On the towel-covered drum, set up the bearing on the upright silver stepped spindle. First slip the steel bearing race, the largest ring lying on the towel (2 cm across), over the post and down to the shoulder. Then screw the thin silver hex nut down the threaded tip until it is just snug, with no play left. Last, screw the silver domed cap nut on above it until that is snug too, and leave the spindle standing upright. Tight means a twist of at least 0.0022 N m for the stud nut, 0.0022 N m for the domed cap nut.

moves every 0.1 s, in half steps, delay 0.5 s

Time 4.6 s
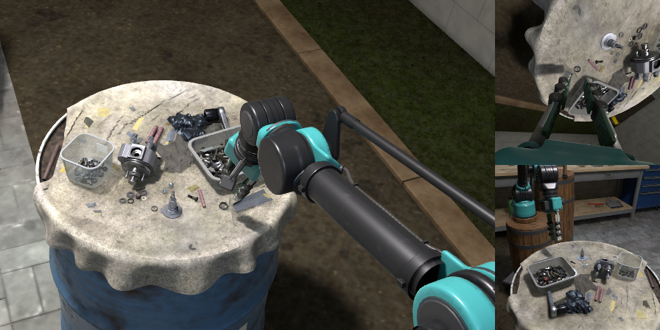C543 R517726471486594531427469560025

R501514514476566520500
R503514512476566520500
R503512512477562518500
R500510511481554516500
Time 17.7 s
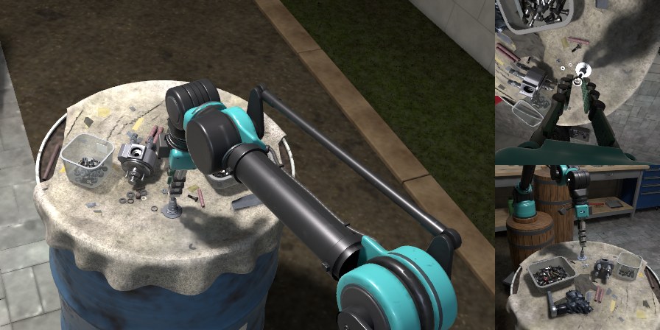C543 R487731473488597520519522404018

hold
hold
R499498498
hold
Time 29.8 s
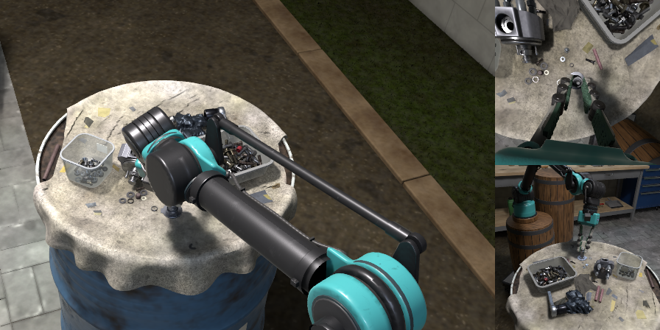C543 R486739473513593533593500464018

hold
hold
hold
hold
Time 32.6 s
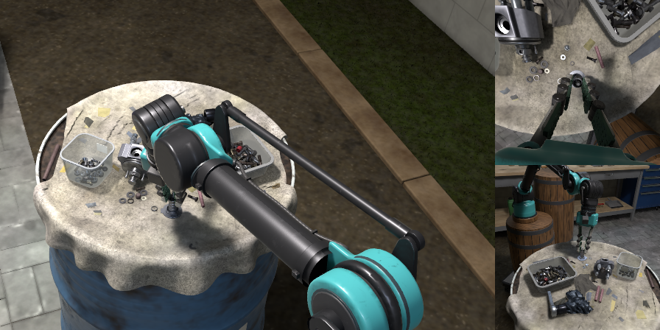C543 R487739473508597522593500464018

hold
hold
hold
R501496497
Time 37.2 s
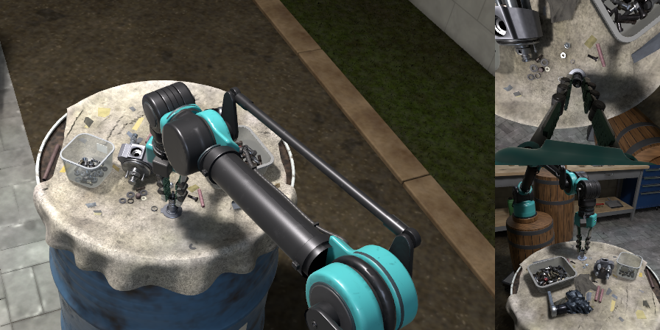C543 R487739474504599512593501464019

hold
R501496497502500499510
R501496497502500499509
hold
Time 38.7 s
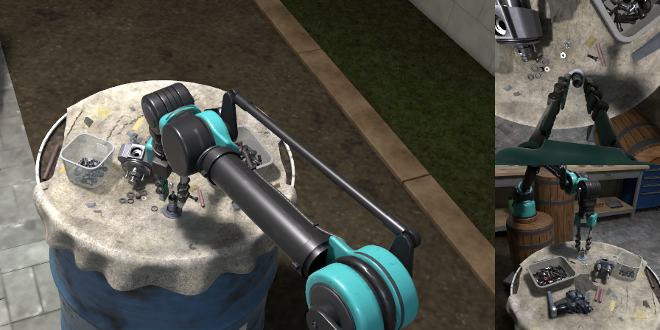C543 R487739474504599513593501464027

R493494520505530517500
R490496519505532517500
R490500517505530517500
R492504518502530516500
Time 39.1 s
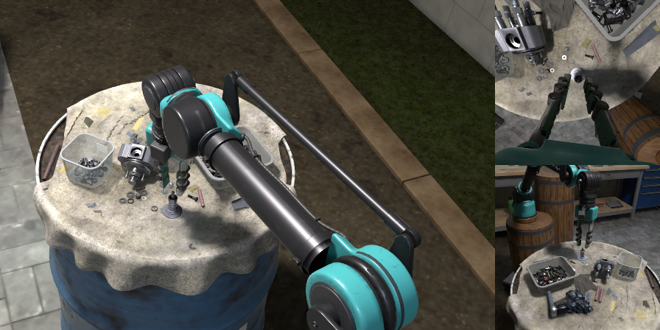C543 R486730475503599512588503453027

R494508517497532510500
R494512517492532501500
R493514516488532496500
R492518514486532497500
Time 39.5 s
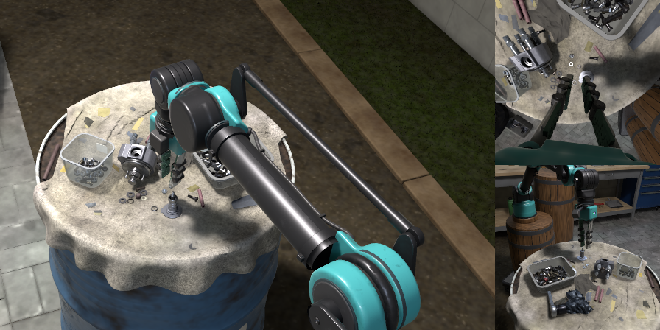C543 R484729479495599515574514434019

R494520511487532499500
R495522510488530498500
R498532507490528495500
R499538503490526495500
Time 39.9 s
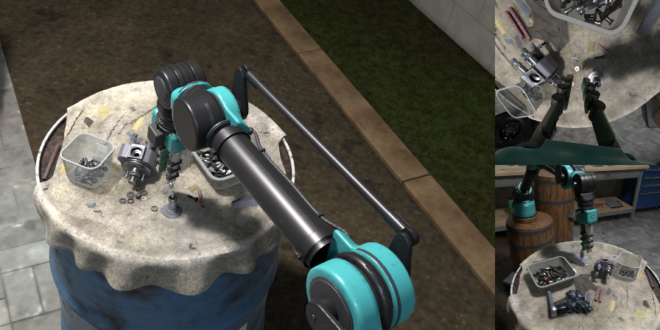C543 R482731483492599515555517418019

R499532498492520497500
R501522497495514498500
R501510497
hold
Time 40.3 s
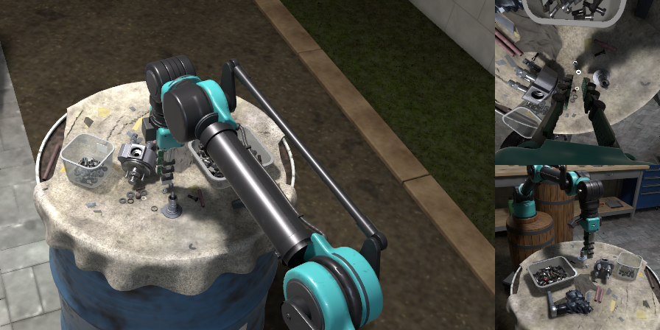C543 R481736487496600506534507406019

R501496497499500498500
hold
R501496497500500500500
hold
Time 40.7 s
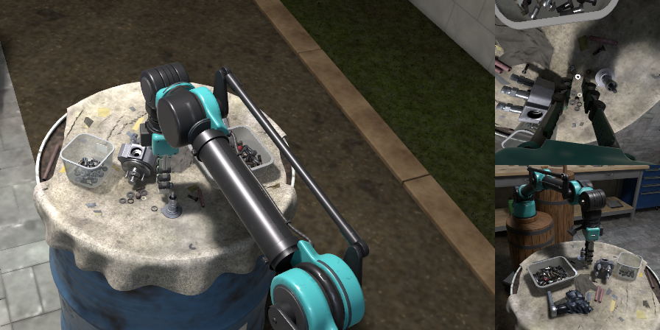C543 R481744487500600501519501402019

hold
R501502497
R501508497
R501510497
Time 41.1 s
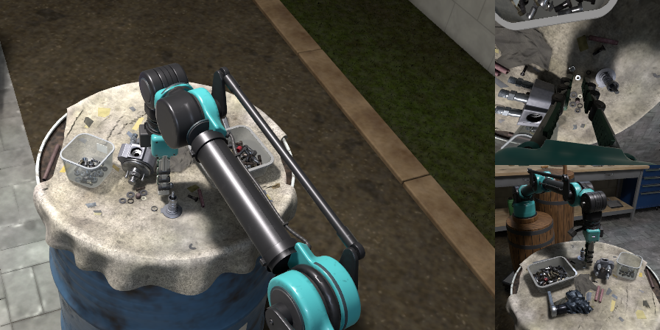C543 R480744487501600500519500402019

R501506497
R501502497
R501500497
hold
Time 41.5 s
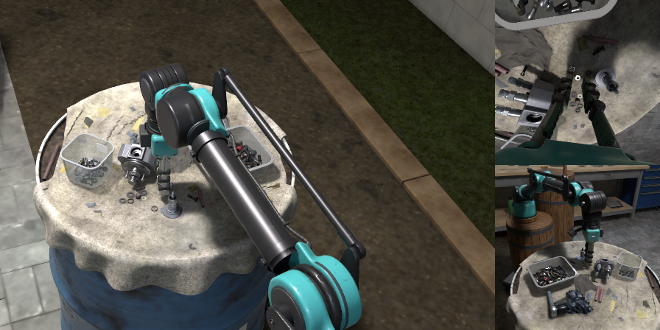C543 R481745487500600500519500402019

hold
R501496497500500500490
hold
hold
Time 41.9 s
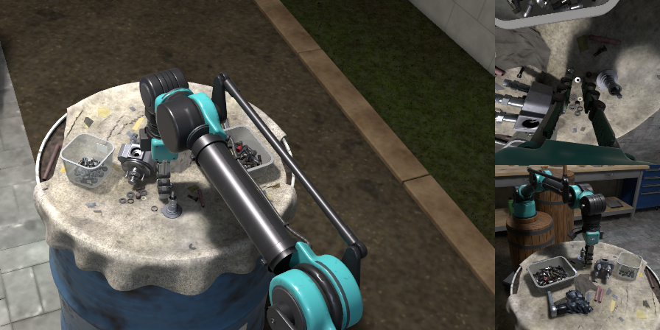C543 R481747487500600500519500402019

hold
hold
hold
R502496499500500500496
hold
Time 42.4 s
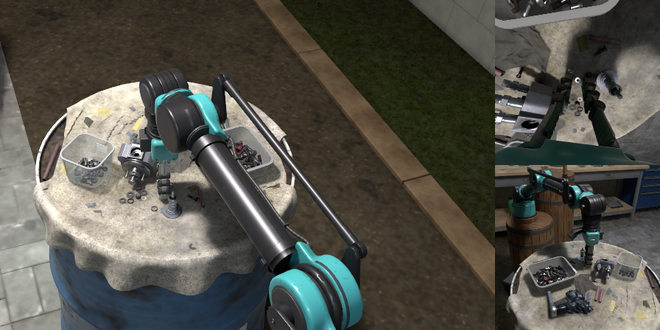C543 R481747487500600500519500402019

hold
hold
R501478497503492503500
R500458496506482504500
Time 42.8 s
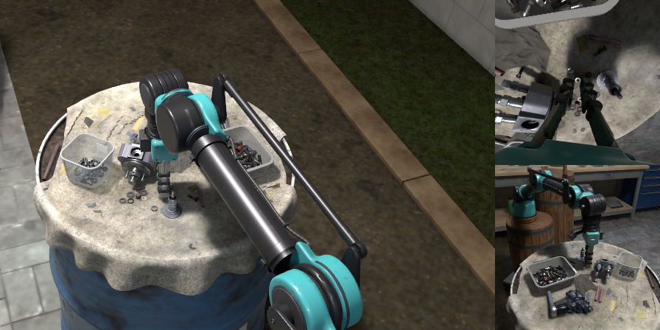C543 R481747487500600500519500402012

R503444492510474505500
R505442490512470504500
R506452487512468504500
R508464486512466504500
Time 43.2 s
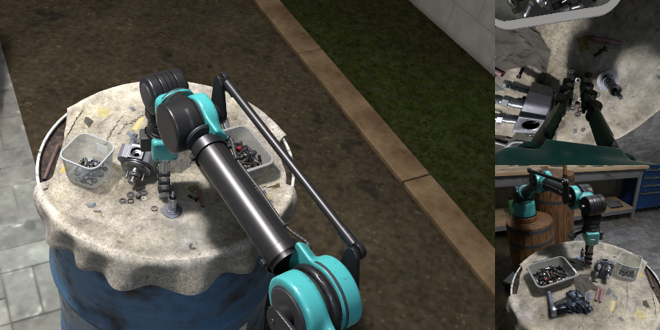C543 R481747487500600500519500402011

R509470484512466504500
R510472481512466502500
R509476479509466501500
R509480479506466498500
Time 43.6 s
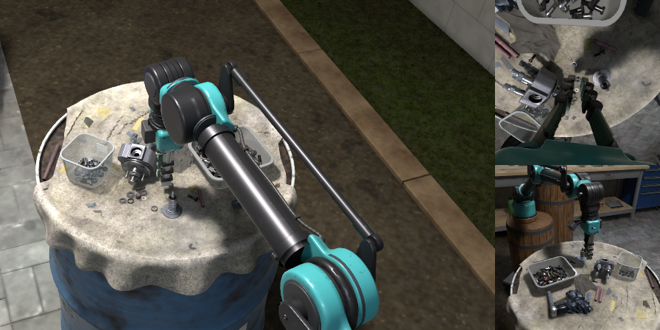C543 R481736486497600507539507408012

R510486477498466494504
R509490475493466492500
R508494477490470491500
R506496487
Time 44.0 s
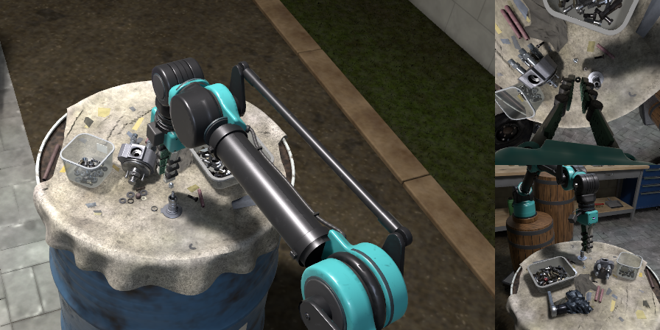C543 R483731483492599514561516422013

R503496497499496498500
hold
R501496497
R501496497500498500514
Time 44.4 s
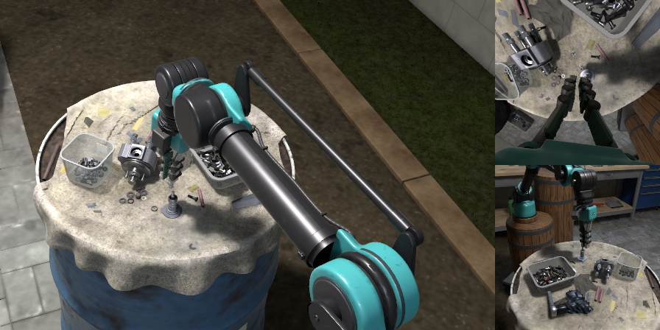C543 R484729478493599510579512440007

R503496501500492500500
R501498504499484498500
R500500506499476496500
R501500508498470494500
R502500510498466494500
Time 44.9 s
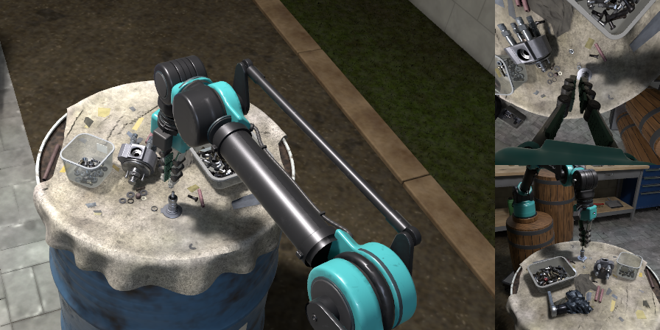C543 R485729478494600508582509443007

R502502510498464494500
R501504508498464494500
R500510506497464497500
R501522504497466497500
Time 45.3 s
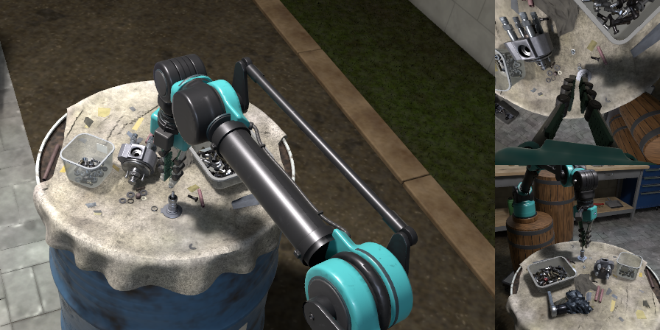C543 R485729479495600507588508453013

R503536501497466497500
R501542497497468497500
R501540497497470497500
R501534497499476498500
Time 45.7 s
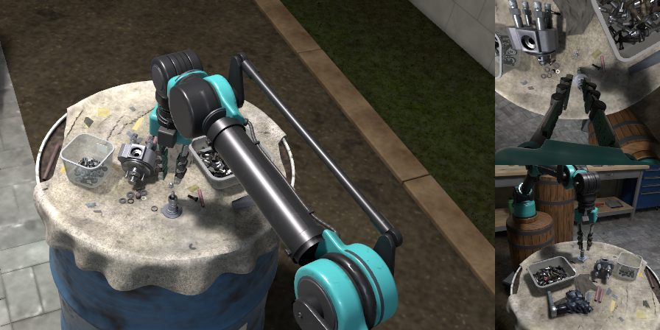C543 R485730481498600504597503477021

R501526497500484500500
R501512497
hold
hold
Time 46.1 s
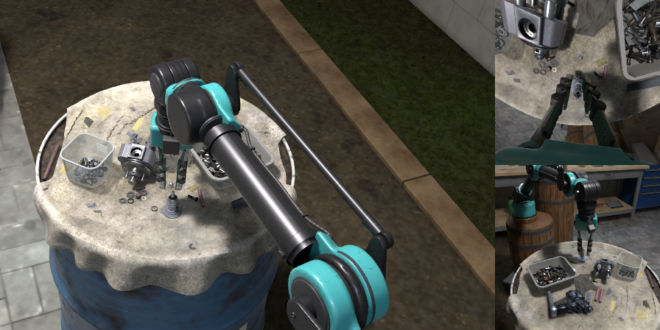C543 R485738482499600501600501503021

R501496497
hold
R501502497
R502506499
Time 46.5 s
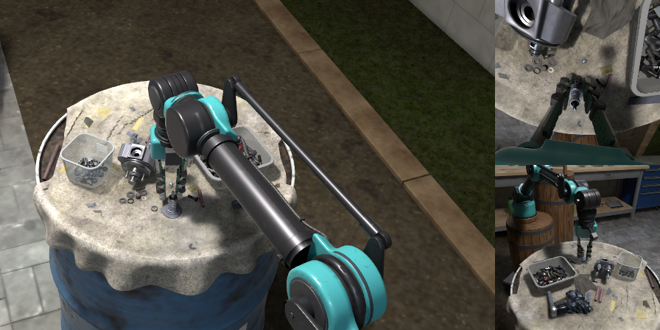C543 R485744482500600500599500515021

R502506499
R501506497
R501504497
R501500497
hold
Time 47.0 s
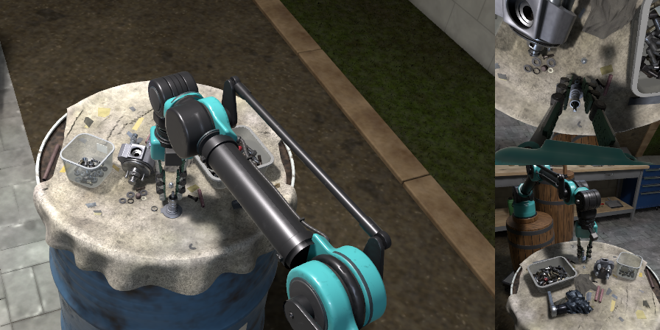C543 R485745482500600500599500515021

R501496497500500500490
R501496497500500500490
R501496497500500500490
hold
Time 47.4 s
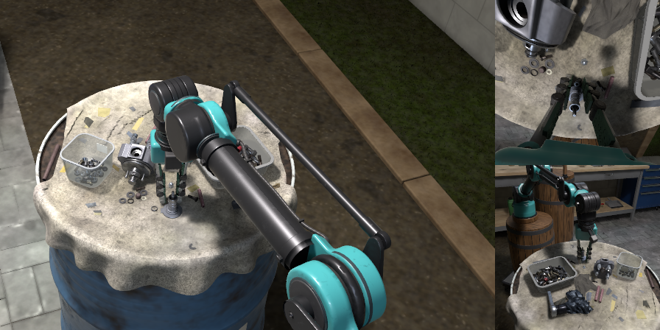C543 R485747482500600500599500515021

R501496497500500500492
hold
hold
R502496499500500500497
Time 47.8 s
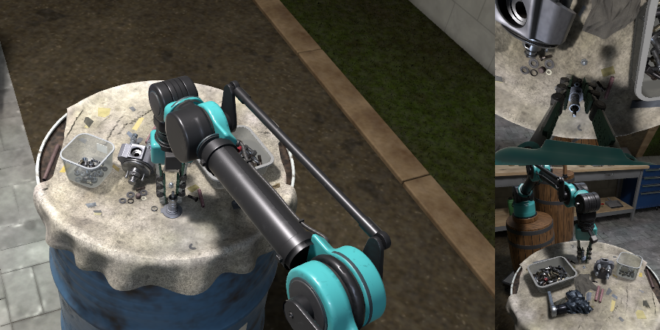C543 R485747482500600500599500515021

hold
hold
hold
hold
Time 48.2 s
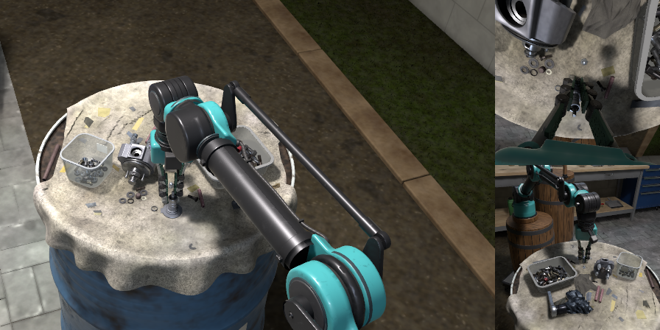C543 R485747482500600500599500515011

R501474497502498499500
R501450497503494501500
R500434496501494502500
R502430495500494500500
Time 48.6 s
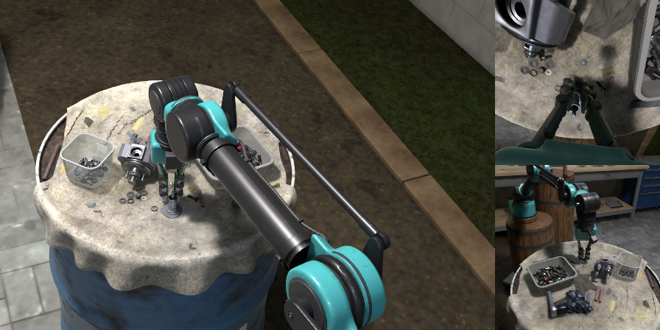C543 R485747482500600500599500515010

R502440484500494500500
R504454473500492500500
R508474465500492500500
R508490467
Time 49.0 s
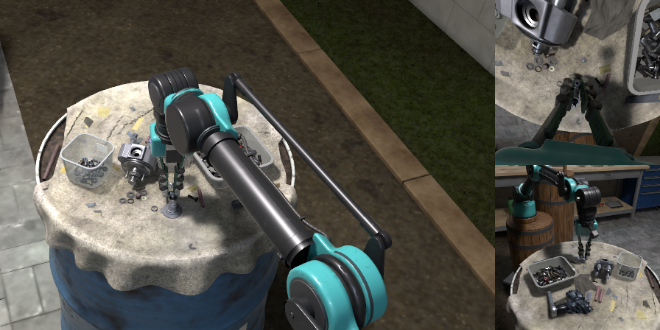C543 R485740482500600500598500518010

R506496478500498500500
hold
hold
hold
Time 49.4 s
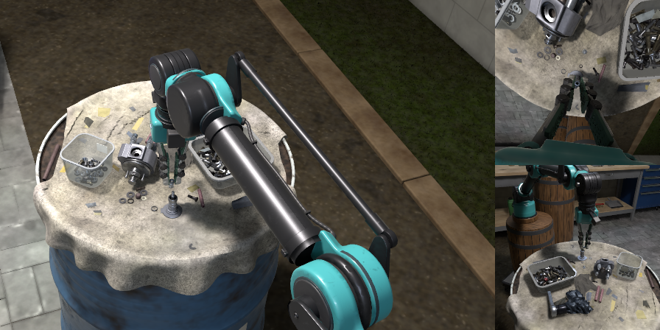C543 R486729478500600500597500523010

R501498497
R501502497
R501506497
R502506499
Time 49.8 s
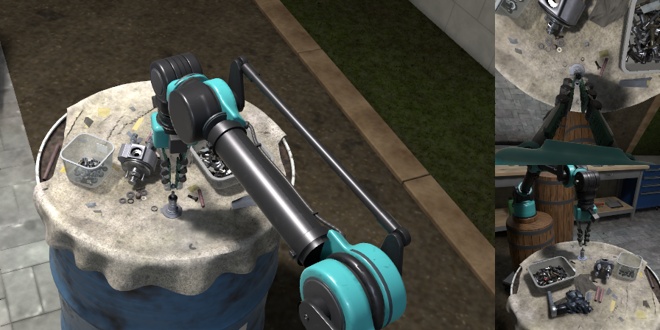C543 R487729475500600500597500524010

R502504499
R501502497
R501500497
R501498497
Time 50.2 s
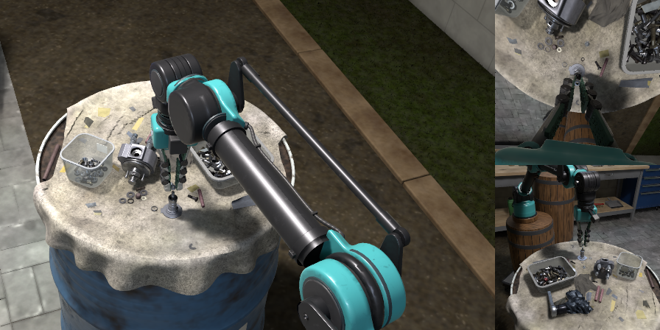C543 R487730475500600500597500524010

R501500497
hold
R501500497
hold
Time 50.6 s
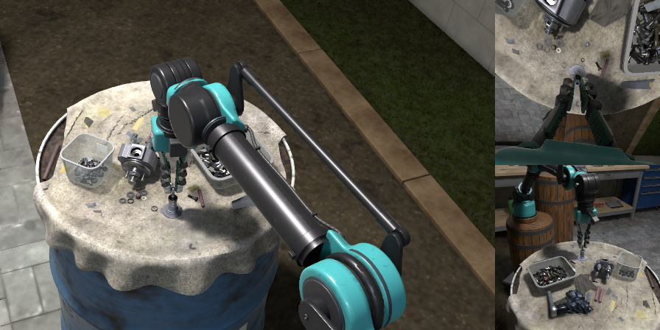C543 R487732475500600500597500524010

R501500497
hold
R500502500
R501496497
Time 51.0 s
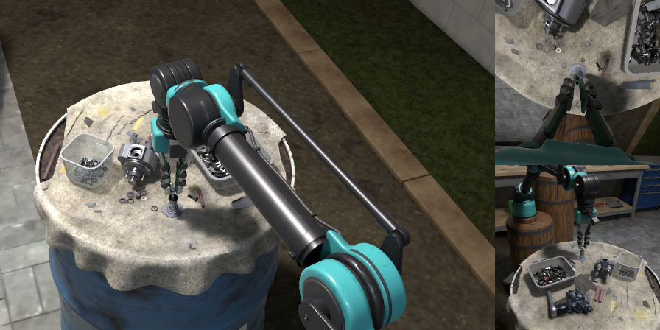C543 R487732475500600500597500524010

R501496497
hold
hold
hold
hold
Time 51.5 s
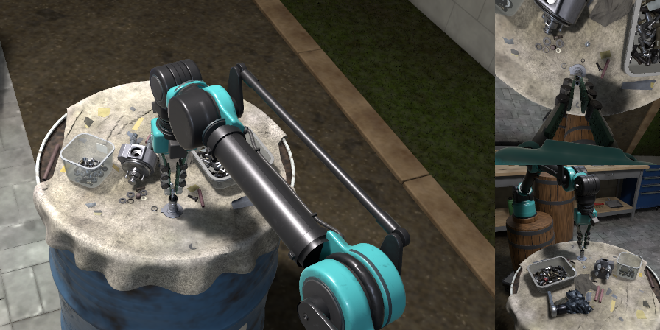C543 R487733475500600500597500524010

R502498499500542500500
R503498501500584500500
R504498500501598502500
R506498500501600502500
R506498498500602500500
R505498496500602500500
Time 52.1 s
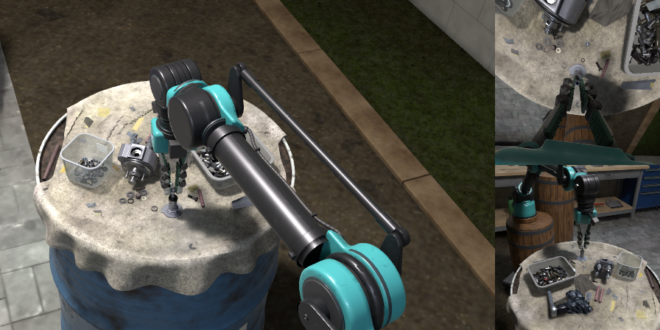C543 R487733475500600500597500524010

R503498497502600499500
R503498497500600500500
R502498495500600500500
R502498495500600500500
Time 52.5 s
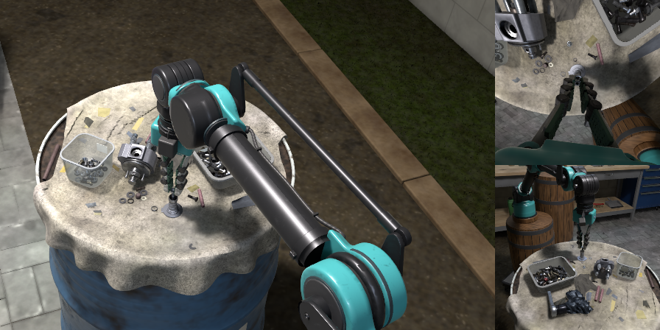C543 R487733475499600500591500458010

R502498493500600500500
R502498495500600500500
R500498496500600500500
R498498494498600501500
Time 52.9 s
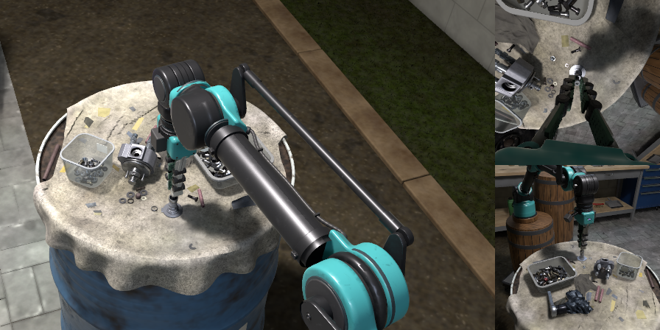C543 R488733475500600500537500407010

R498498494498600501500
R499498496500600500500
R499498496500600500500
R499498496500600500500
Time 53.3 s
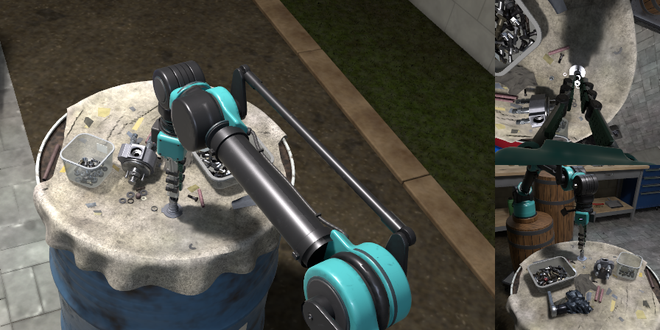C543 R488733474500600501464500407010

R499498496500600500500
R497498497500600500500
R497498499499600503500
R499498498499600503500
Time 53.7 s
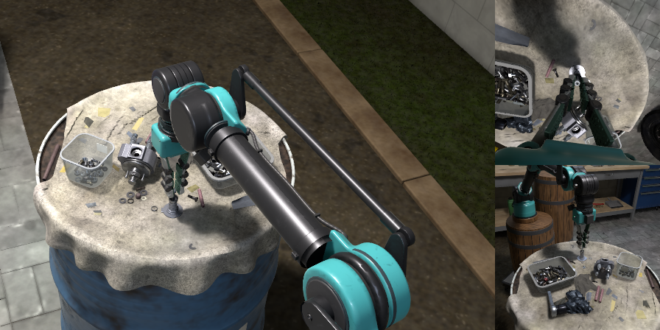C543 R487733474500600500410500457010

R499498498500600500500
R497498499500600500500
R498498501500600500500
R500498500500600500500
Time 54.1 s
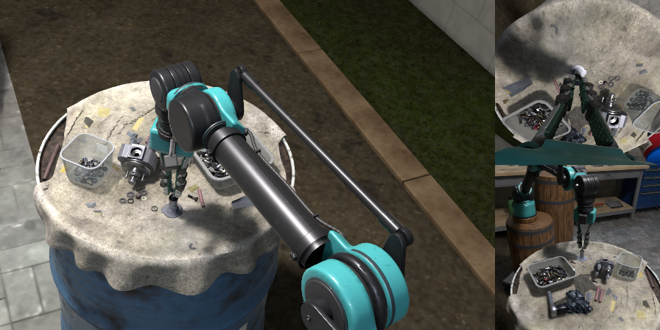C543 R487733474500600501405500530010

R500498500501600502500
R502498499501600502500
R503498501501600502500
R501498502500594500500
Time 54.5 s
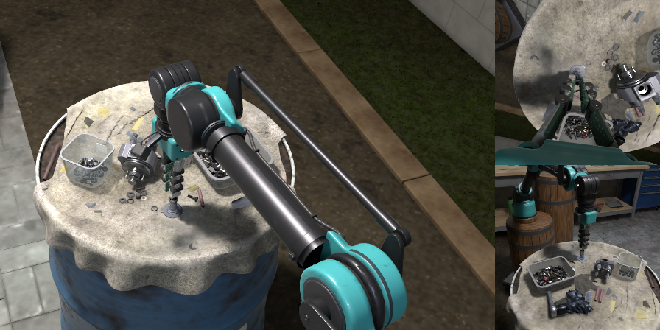C543 R486733474500600500451500587010

R502498499500560500500
R501498497
hold
hold
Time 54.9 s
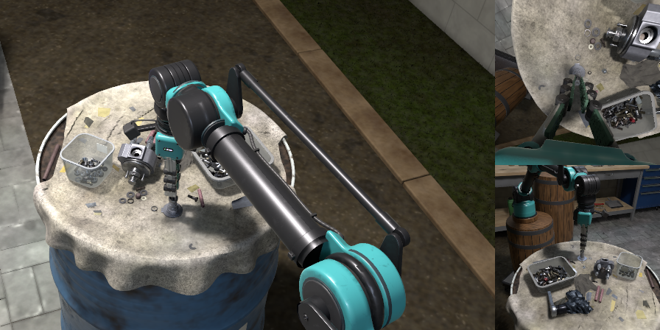C543 R486733475500600500524500597010

R501498497500498500507
hold
hold
hold
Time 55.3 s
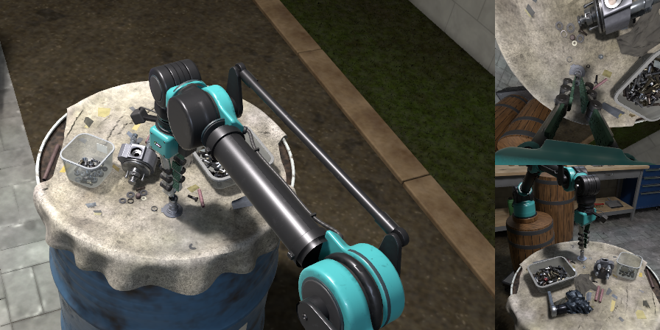C543 R486733475500600500565500576010

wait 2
R501494497500476500500
R501494497500434500500
R501496497500404500500
R503496497500394500500
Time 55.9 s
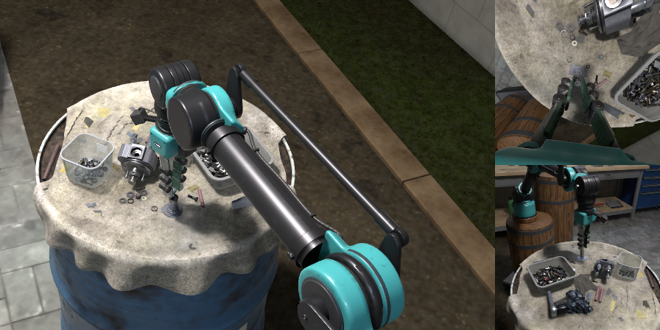C543 R486733475500600500564500577017

R503496497500392500500
R503494497500392500500
R503496497500394500500
R503496497500394500500
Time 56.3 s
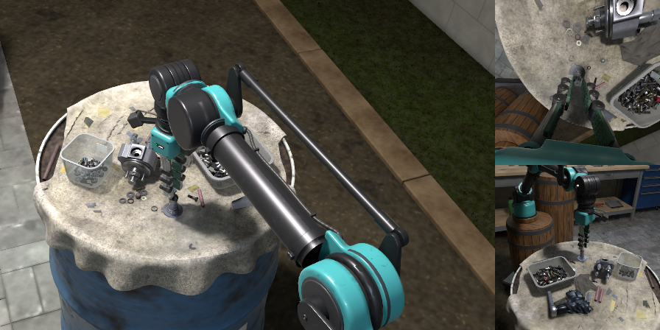C543 R486733475500600500545500589017

R501496497500392500500
R501494497500392500500
R503496497500394500500
R503496497500394500500
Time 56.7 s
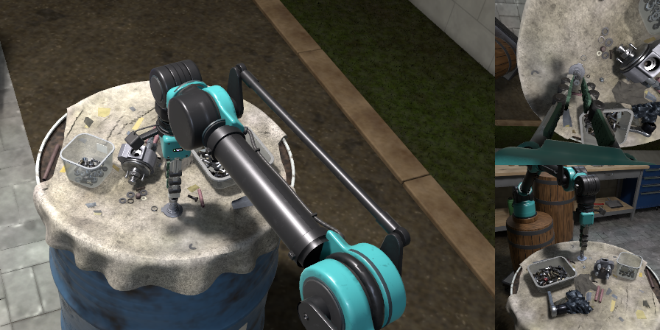C543 R487733475500600500467500594017

R501496497500392500500
R501496497500392500500
R501496497502394499500
R501496497502394499500
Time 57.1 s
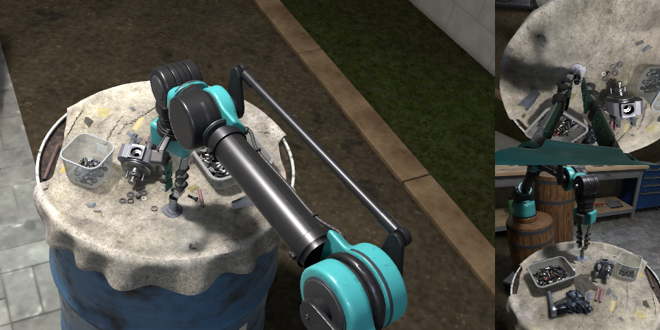C543 R487733475500600500409500542017

R501496497500392500500
R502496499500392500500
R501496497500392500500
R501496497500394500500
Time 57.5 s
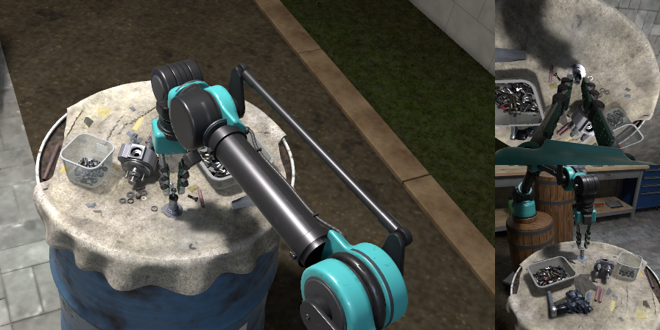C543 R487733475500600500407500463017

R501496497502394499500
R501496497502392499500
R501496497500392500500
R502496499500394500500
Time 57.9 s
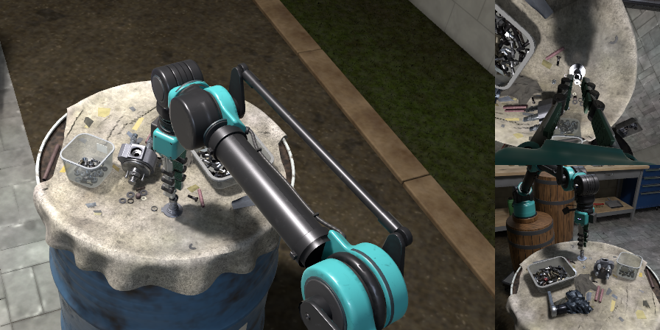C543 R487733475500600500462500408017

R501496497500394500500
R501496497500392500500
R501496497500416500500
R501496497500460500500
